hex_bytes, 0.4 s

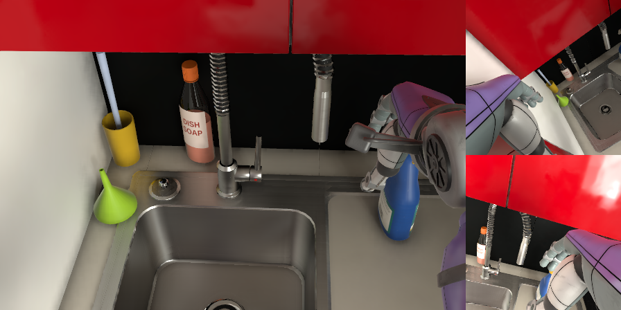R 132 436 443, -24 92 29, 29 -22 93, 57, tips 15 13 125, 21 84 126, 4 85 125, -12 84 122. L -308 295 311, 0 100 0, -9 0 -100, 96, tips 15 12 123, 21 -106 124, 4 -106 125, -13 -107 122. Camera 884, -4 69 72, 100 5 0

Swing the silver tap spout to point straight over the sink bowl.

7A78258505E9A7F9528837FF8568037FF7EF8018007DE801800800800800800800800800800000800800800800800800800800800800800800
